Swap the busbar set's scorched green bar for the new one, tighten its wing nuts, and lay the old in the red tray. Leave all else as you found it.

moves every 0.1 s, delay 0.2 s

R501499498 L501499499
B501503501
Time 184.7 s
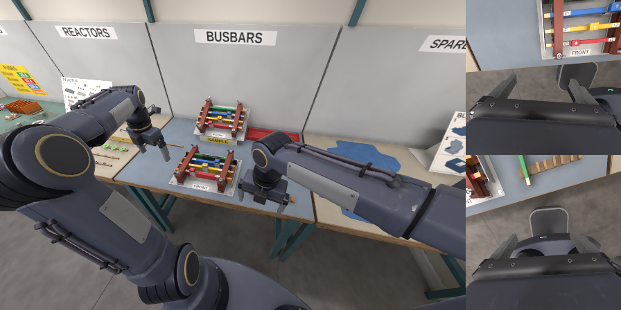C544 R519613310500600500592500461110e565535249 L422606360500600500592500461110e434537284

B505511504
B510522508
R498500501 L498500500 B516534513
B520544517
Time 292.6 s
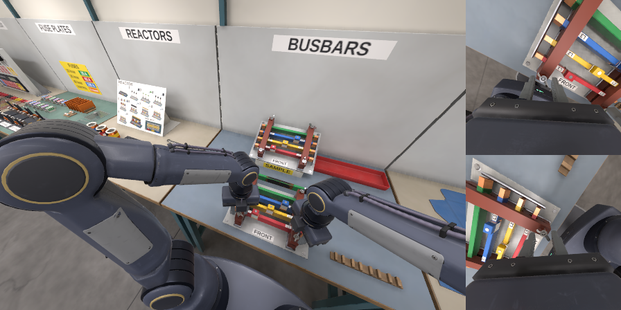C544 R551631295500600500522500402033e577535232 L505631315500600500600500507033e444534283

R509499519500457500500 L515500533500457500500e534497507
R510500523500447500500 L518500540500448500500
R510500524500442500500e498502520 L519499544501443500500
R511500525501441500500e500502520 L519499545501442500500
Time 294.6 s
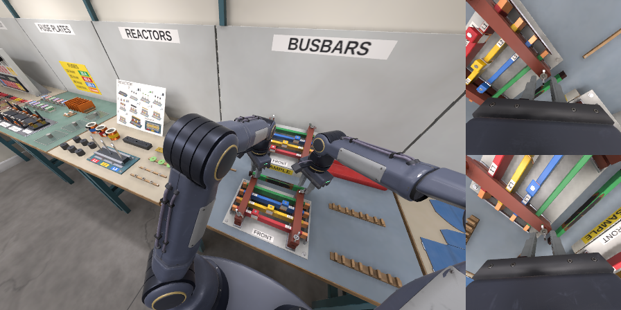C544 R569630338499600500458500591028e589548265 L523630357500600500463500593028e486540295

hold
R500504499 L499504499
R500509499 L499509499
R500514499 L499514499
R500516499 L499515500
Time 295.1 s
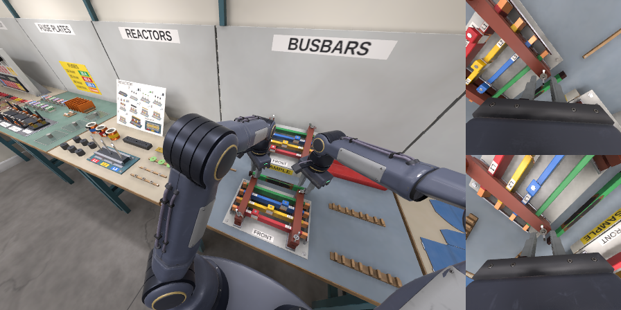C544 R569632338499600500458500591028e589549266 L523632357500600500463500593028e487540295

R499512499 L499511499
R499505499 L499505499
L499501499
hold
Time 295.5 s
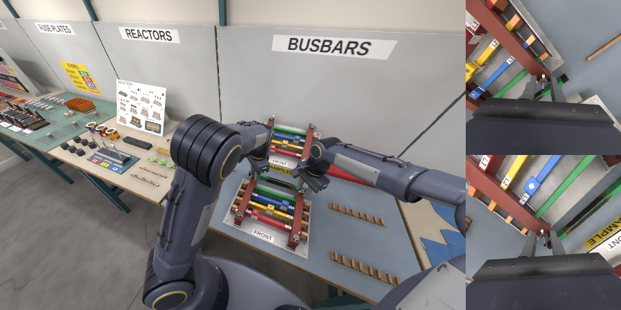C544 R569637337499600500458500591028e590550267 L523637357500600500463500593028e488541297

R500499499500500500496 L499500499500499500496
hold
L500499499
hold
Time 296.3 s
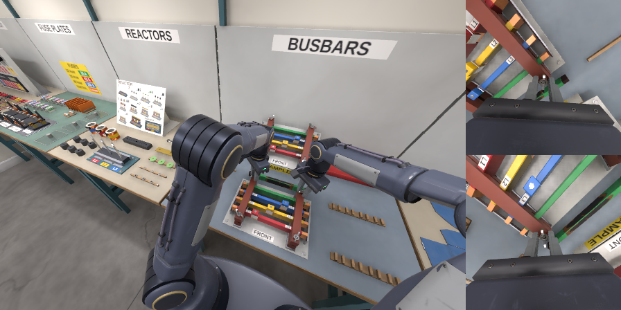C544 R569637337499600500458500591020e590550267 L523637357500600500462500593020e488541297

R500499499500500500496 L499499499500500500496
hold
R500499499500501499500 L499499499500501500500
R500499499500505499500 L499499499500505500500
R500499499500511500500 L499499499500511500500
R499499499500522500500 L499499499500522500500
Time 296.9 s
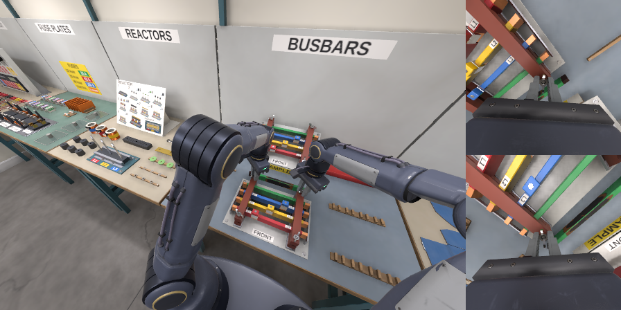C544 R569637338500600500461500592016e589550267 L523637357500600500465500594016e488541297

R499499499500533500500 L499499499501533500500
R499499499500544500500 L500499499500544499500
R499499499500550500500 L500499499500550499500
R499499499500549500500 L500499499500548500500
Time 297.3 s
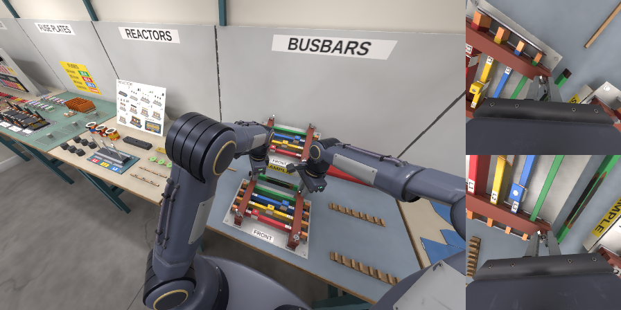C544 R569637338500600500502500600017e587548267 L522637357500600500507500600017e484541299

R500499499500543500500 L499499499500540500500
R500499499500533500500 L499499499500530500500
R500499499500522500500 L499499499500520500500
R500499499500511499500
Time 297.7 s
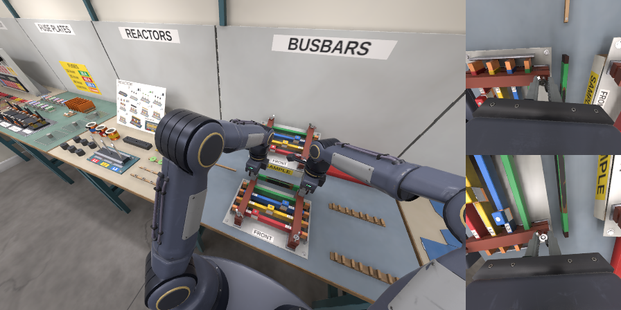C544 R569637337500600500558500581017e583546267 L523637357500600500560500580017e480541302

L499499499500504500500
hold
hold
R500499499500524500500 L499499499500523500500
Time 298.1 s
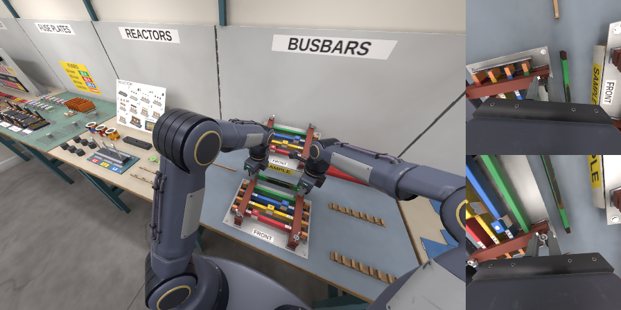C544 R568637337500600500565500576017e582546267 L523637357500600500566500575017e479541303

R500499499500546500500 L499499499500546500500
R500499499500559499500 L499499499500559500500
R500499500500555499500 L499499499500555500500
R500499500500537499500 L499499499500537500500
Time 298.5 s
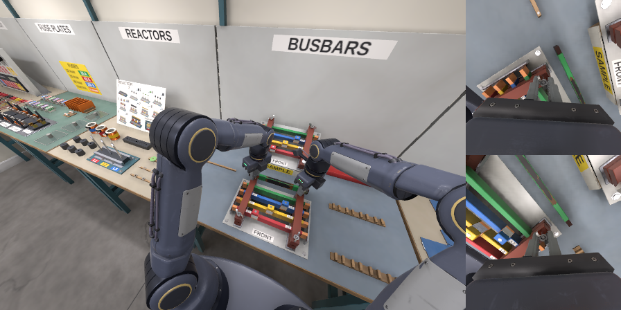C544 R568637337500600500593500536017e579545267 L523637357500600500594500535017e476541305

R500499500500516500500
L499499499500504500500
hold
hold
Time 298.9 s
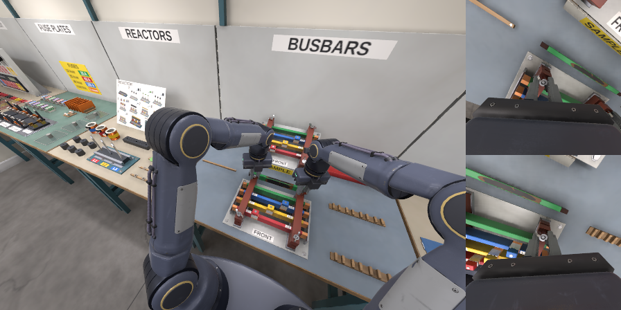C544 R568637337500600500600500504017e577544267 L523637357501600500600499504017e474542307

R500499500500518499500 L499499499500524501500
R500499500500536499500 L499499499500546501500
R500499500500545499500 L499499499500558500500
R500499500500542500500 L499499499500555500500
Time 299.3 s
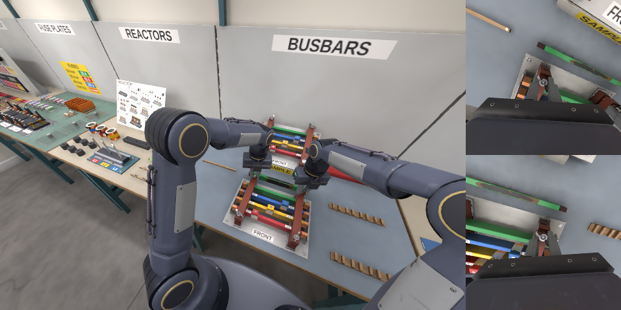C544 R568637337500600500598500481017e575544267 L523637357500600500596500473017e472542309

R500499500500527500500 L499499499500536500500
R500499500500512499500 L499499499500516500500
hold
hold
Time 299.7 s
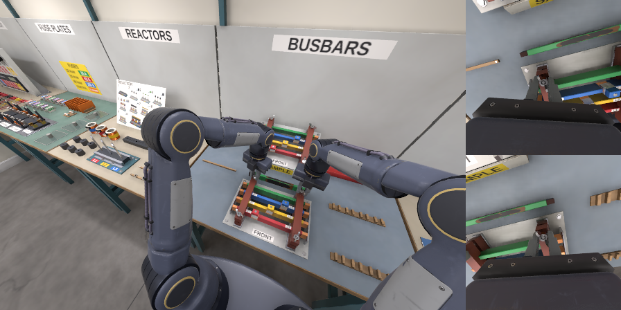C544 R568637337500600500584500445017e572543267 L523637357500600500572500430017e470543311

R500499500500518500500 L499499499500519500500
R500499500500536500500 L499499499500536500500
R500499500500546500500 L499499499500546500500
R500499500500543500500 L499499498500544500500
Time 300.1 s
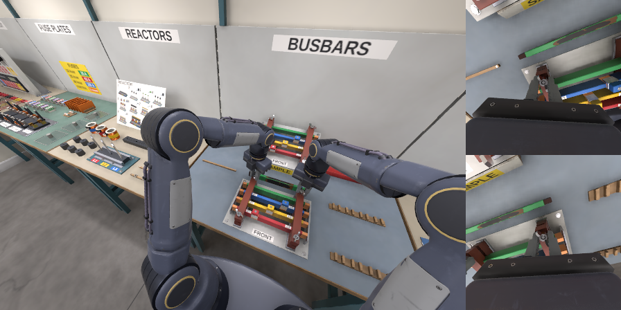C544 R568637337500600500569500427017e571543268 L523637357500600500553500416017e468544312

R500499500500529499500 L499499499500530500506
R500499500500513499500 L499499499500514500500
hold
hold
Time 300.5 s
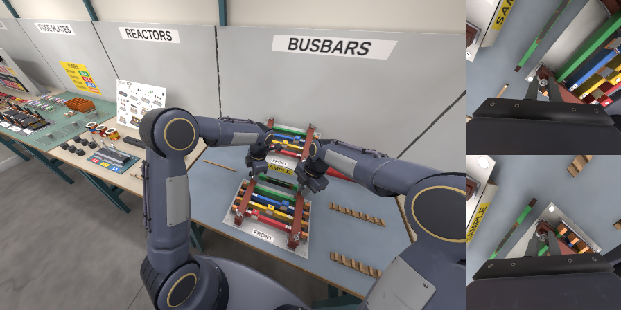C544 R568637337500600500536499407017e568542268 L523637357500600499518499402019e467545314

hold
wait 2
R500499500500519500500
R500499500500537500500
R500499499500547500500
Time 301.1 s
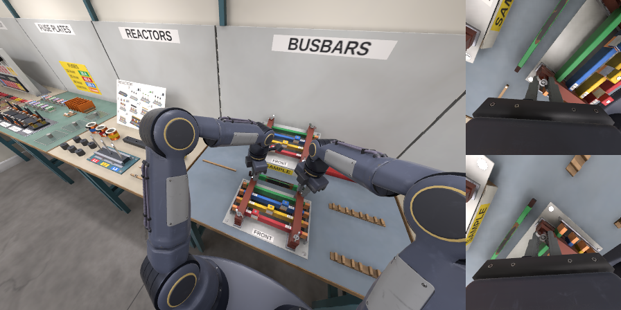C544 R568637337500600499535499406017e567542268 L523637357500600499517499401019e467545314

R500499499500545500506
R500499499500530500500
R500499499500517500506
R500499499500511500506 L499499499500502500506
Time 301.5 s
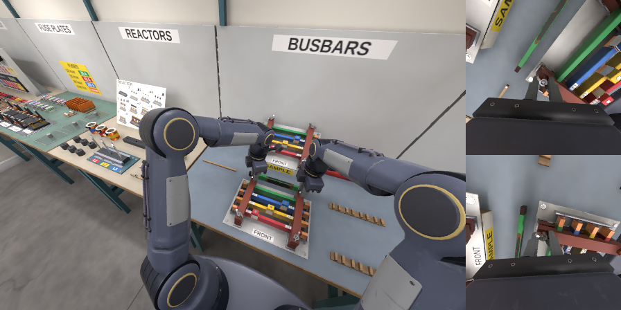C544 R568637337500600500483500401025e563542268 L523637357500600499517499401019e467545314

R500499499500508500506
hold
R500499499500506500506
hold
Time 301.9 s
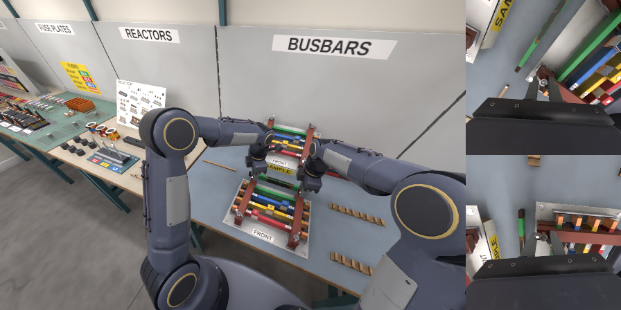C544 R569637337500600500477500403027e563542268 L523637357500600499517499401019e466545314

hold
hold
R500499499500505500510 L499499499500502500514
R500499499500505500505
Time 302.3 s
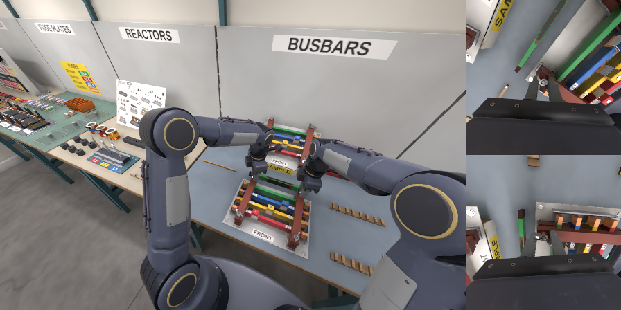C544 R569637337500600500477500403028e563542268 L523637357500600500517500401019e466545314

R499499499
hold
hold
hold
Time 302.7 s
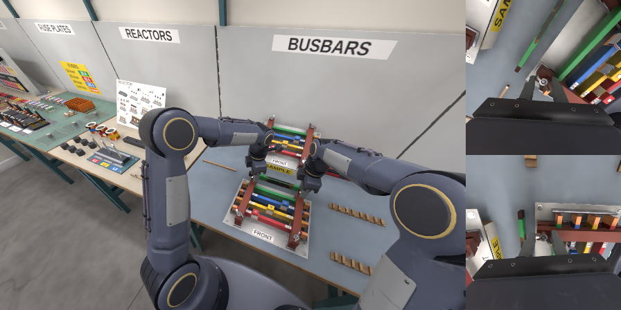C544 R569637337500600500473500404033e563542268 L523637357500600499515499401033e466545314

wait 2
L500493499
L499485499
R500494499 L496478498501498500500
R499488499 L491476496500494500500
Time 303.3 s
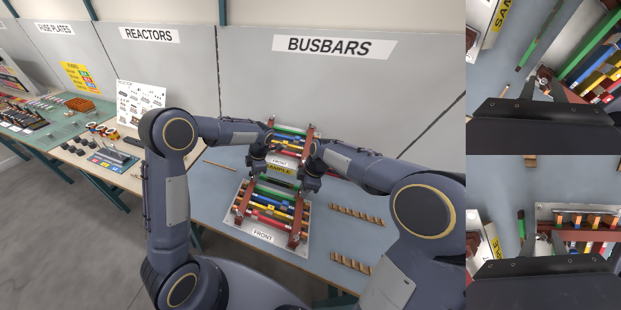C544 R569637337500600500472500404033e562542268 L522634357500600499515499401033e466544313

R499482499 L482480494500487500500
R499480500 L471483492500479500500
R495484505 L458483488500471500500
R491492511500502499500 L450481486500465500500
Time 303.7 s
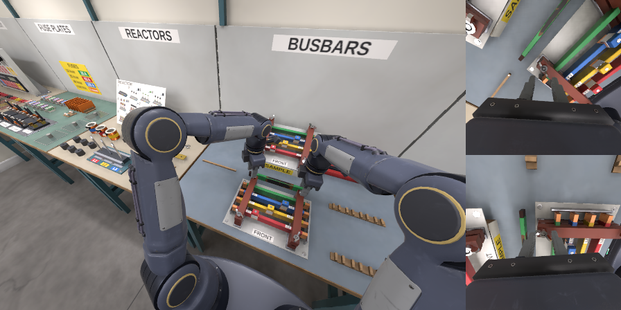C544 R568631337500600500472500404033e562540266 L515626355500600500532500405033e459541307

R483498520500503500500 L446480485500462500500
R478499528500505500500 L447480485500463501500
R473500534500505500500 L453481486499467501500
R472500536500506500500 L460484489499472500500
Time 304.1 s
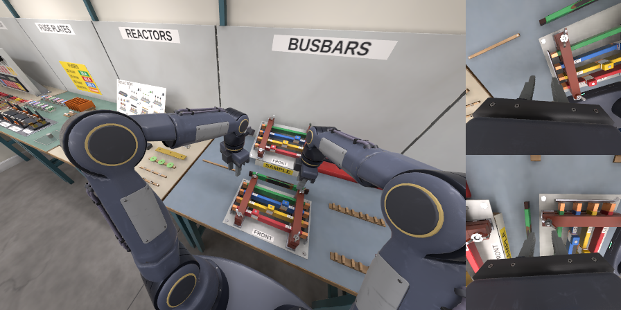C544 R563629345500600500468500405033e559543272 L495618350501600500574500433033e445537293

R475502531500505500500 L472489492500480500500
R481505523501504500500 L483493495500488501500
R489514514 L493497496500494501500
R495522507
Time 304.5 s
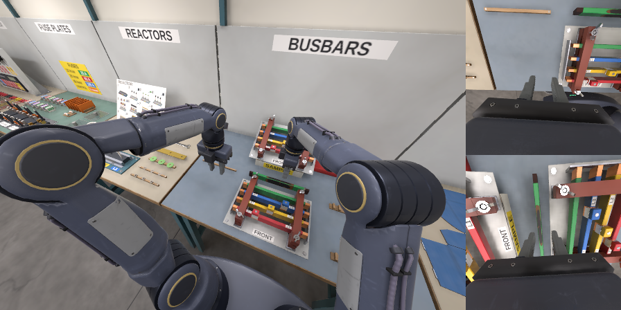C544 R553630358500600499462499408033e553551283 L482614347500600500591500458033e438536285

R499527501 L500499499500500500500
R500526499
R500517499
R500509499
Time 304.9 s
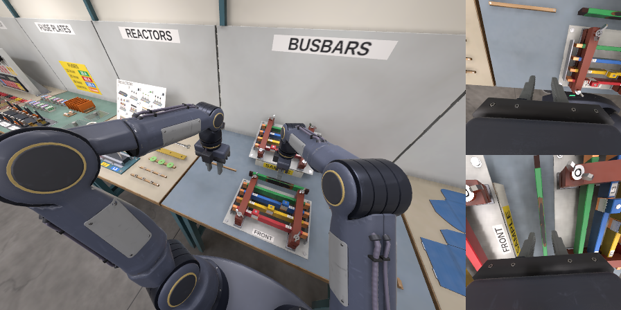C544 R551640360500600500461500408033e551554287 L482613347500600500592500460033e437536284

hold
hold
hold
hold
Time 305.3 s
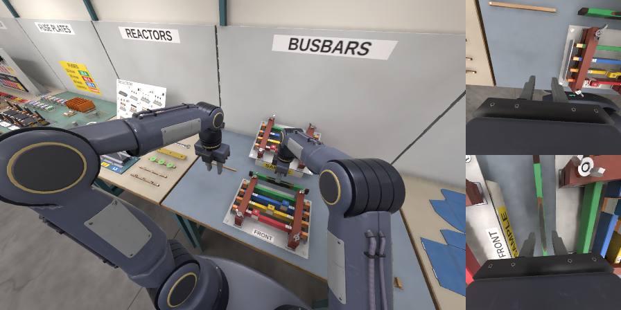C544 R551643360500600500461500408033e551555288 L482613347500600500592500460033e437536284

hold
R501499498 L501499498
hold
hold
R501499499 L501499499
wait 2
R501504499500501500500
R501509499
R501517499
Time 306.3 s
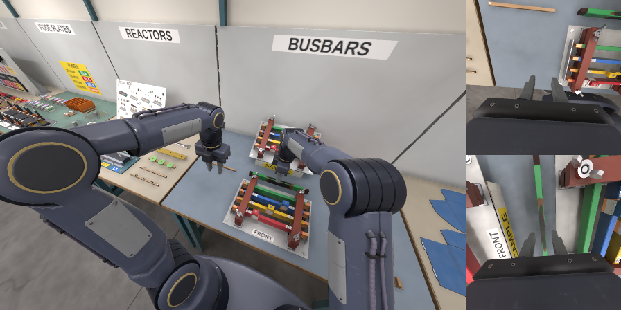C544 R552643360500600500461500408033e551555288 L482613346500600500592500460033e437536284

R500520499
R500517499
R500509500
R500504499
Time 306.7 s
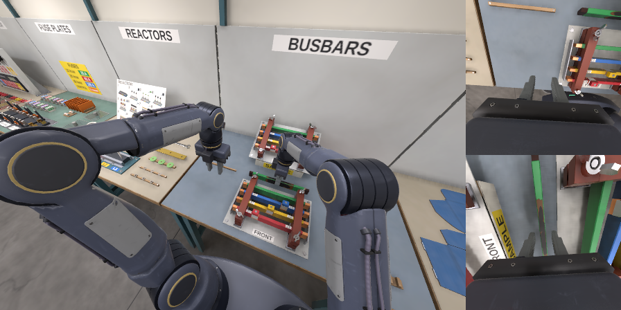C544 R552650360500600500460500408033e551557290 L482613346500600500592500460033e437536284

hold
hold
R501499499500500500467
hold
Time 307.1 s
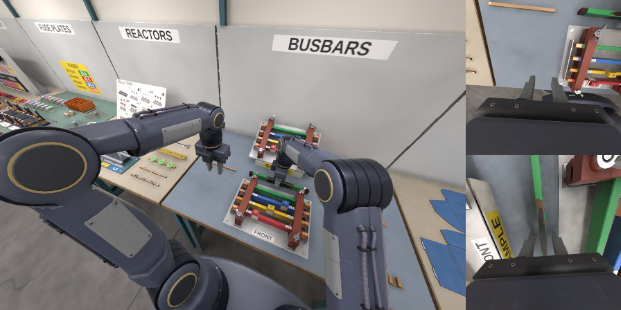C544 R552652360500600500461500408033e551558290 L482613346500600500592500460033e437536284

hold
R500499499
hold
hold
hold
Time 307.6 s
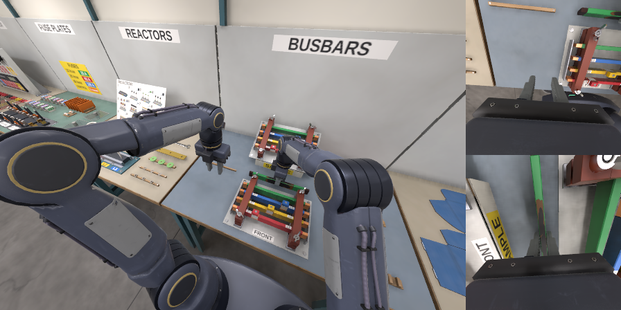C544 R552652360500600499461500408012e551558291 L482613346500600500592500460033e437536284

hold
R500495499
R500489499
R500477499
R501468499
R507463497
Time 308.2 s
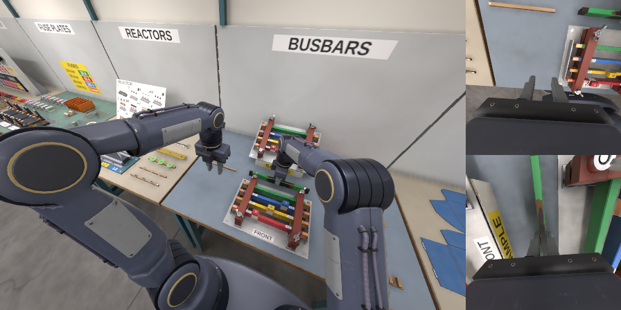C544 R552649360500600499461499408012e551556289 L482613346500600500592500460033e437536284

R515468493
R528478487
R540488482
R552494477
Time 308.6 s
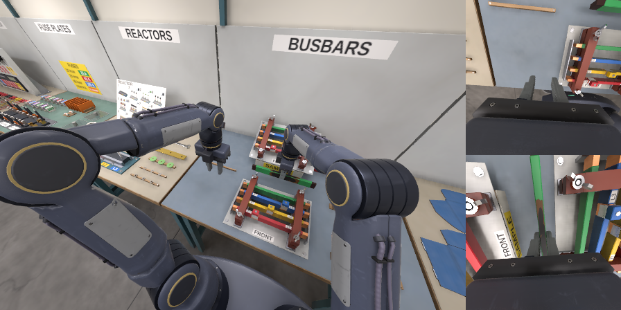C544 R557637358500600500461500408012e554552284 L482613346500600500592500460033e437536284

R558496474
R563497472
R563497472
R563498472 L500500499
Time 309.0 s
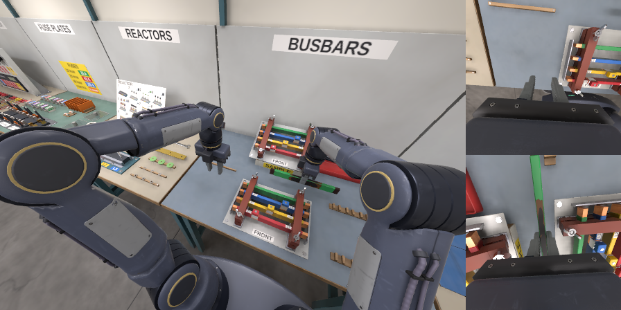C544 R580636348500600500461500408012e565547277 L482613346500600500592500460033e437536284

R563497472
R562497473
R559497476
R552497485501501499500
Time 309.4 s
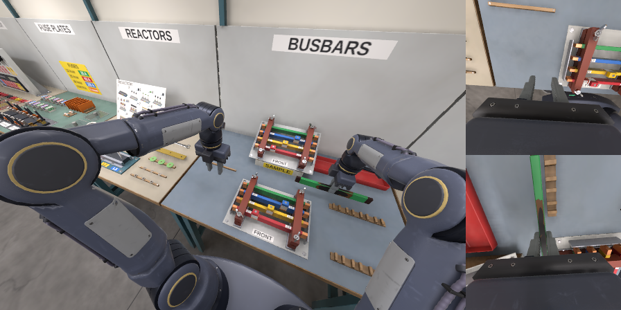C544 R606636337500600499461499408012e576546272 L482613346500600500592500460033e437536284

R544497497503501499500
R534497515504500498500
R527497529505500497500
R522497541506500497500
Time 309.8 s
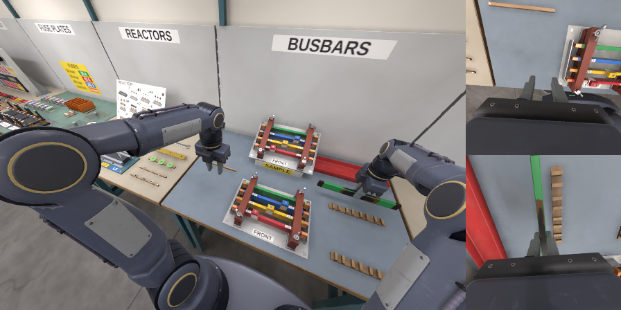C544 R625636336501600503460503408012e584550273 L482613347500600500592500460033e437536284

R520497547508500497500
R520496551509500496500
R519496550508500496500
R518497545507500497500
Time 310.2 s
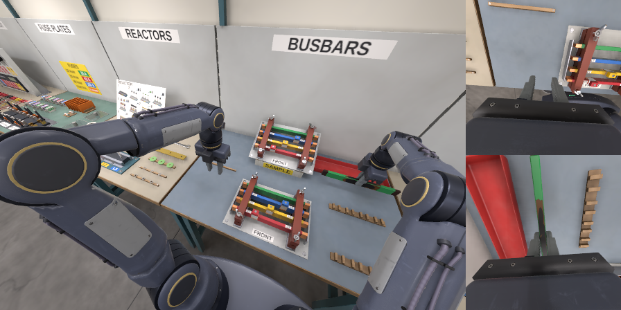C544 R634636354505599512461513409012e588561283 L482613346500600500592500460033e437536284

R516499540507500497500
R511504529506500498500
R506508519504500498500
R503506508
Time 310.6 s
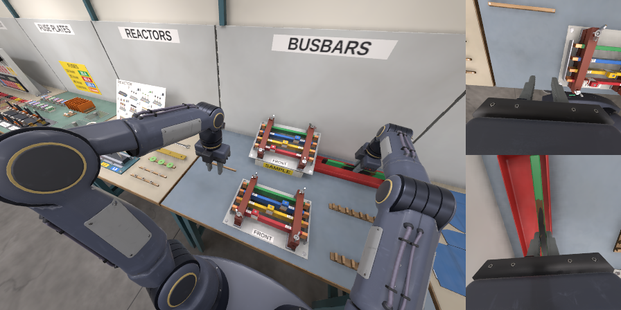C544 R641637370509597521461522411012e593577292 L482613346500600500592500460033e437536284

R500501503
hold
hold
hold
hold
